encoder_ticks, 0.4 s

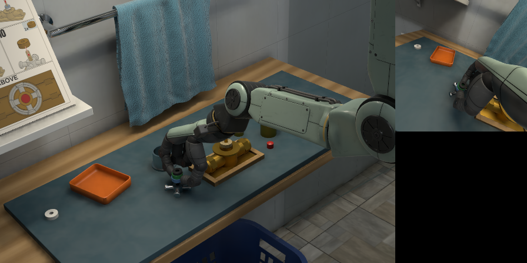R joints 22 -11 91 23 -43 -9, 495 -70 42, 12 27 -96, 94 -33 2, 10, tips 22 35 129, 24 76 131, 8 53 81, -13 50 72. Torso joints 786. Camera -98 792 814, 45 -72 -53, -87 -50 -6
2301,1922,3085,2304,1553,1951,10,22,35,129,24,76,131,8,53,81,-13,50,72,786

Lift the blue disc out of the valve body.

2298,1928,3051,2315,1581,1940,7,22,36,128,24,73,130,8,53,81,-13,50,73,786
